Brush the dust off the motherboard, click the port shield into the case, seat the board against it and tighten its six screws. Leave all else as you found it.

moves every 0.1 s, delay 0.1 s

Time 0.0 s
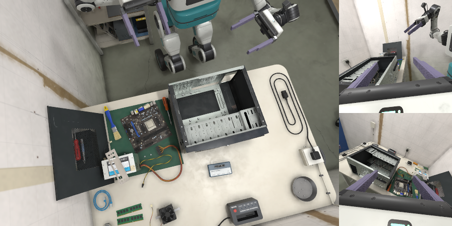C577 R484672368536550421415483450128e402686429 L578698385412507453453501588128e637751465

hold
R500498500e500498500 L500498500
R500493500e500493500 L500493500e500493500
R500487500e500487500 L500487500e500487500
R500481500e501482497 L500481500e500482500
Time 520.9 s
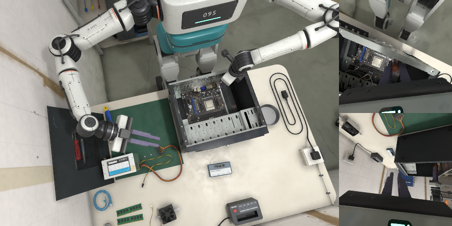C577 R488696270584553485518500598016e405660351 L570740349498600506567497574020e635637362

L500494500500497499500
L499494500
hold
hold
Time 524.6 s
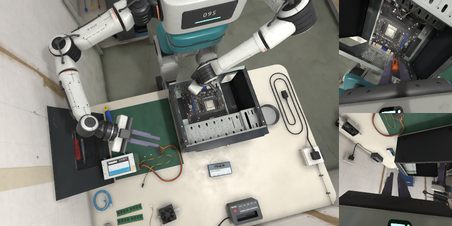C577 R488696270584553484518500598016e405660351 L531733341495598517461514409020e587619353

L500514503501471495500e489501500
L499512503501490498500
L499508502
L500504500
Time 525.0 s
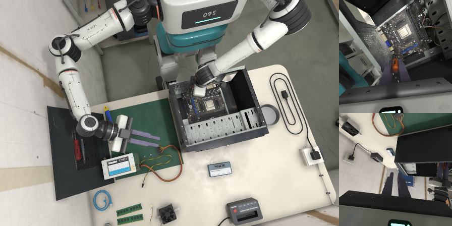C577 R488696270584553484518500598016e405660351 L531737342496598517486516402020e584620353

hold
L500500500
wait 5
L500501498
L499502495e503507496
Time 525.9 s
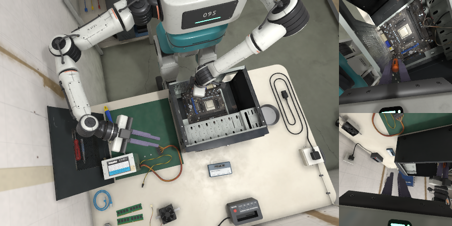C577 R488696270584553484518500598016e405660351 L531738342496598517486516402020e584620352

L499502497e505508496
L500502500e505505497
L501501502e503502499
Le502500500
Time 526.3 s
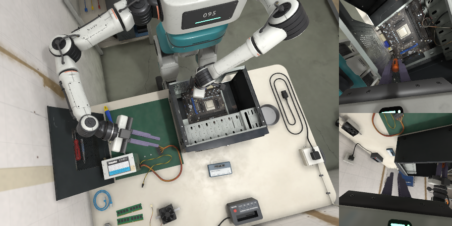C577 R488696270584553484518500598016e405660351 L531739341496598517486516402020e586623351

L501500501
L501500501
L501500502
L501500502
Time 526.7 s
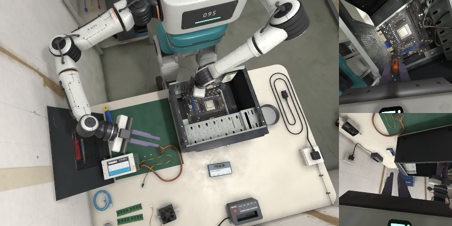C577 R488696270584553484518500598016e405660351 L531739341495598517486516402020e586622351

L501500502
L502500502
hold
hold
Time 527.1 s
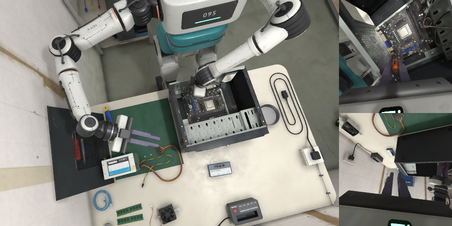C577 R488696270584553484518500598016e405660351 L531739342495599516486516402020e586622351

L500499501
L499498500
L499497499
hold
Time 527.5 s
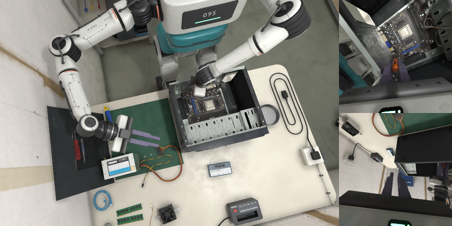C577 R488696270584553484518500598016e405660351 L531738342496598517486516402020e586622351

hold
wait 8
L500501500
L501503500
L500503500
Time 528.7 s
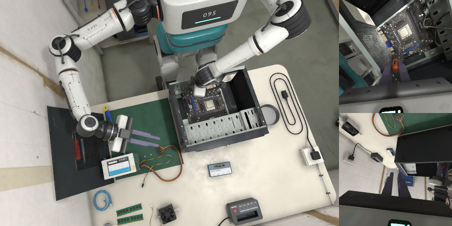C577 R488696270584553484518500598016e405660351 L531738342496598517486516402020e586622351

L500503500
hold
hold
L500502500498523504500
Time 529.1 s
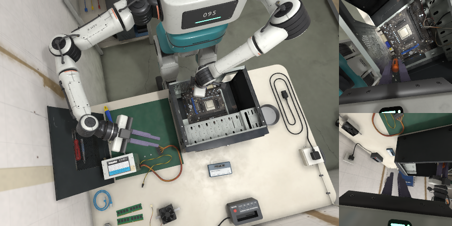C577 R488696270584553484518500598016e405660351 L531739342496598517486516402020e586622351

L500502500498546508500
L500502500498554510500
L500502500498554510500
L500502501497554510500
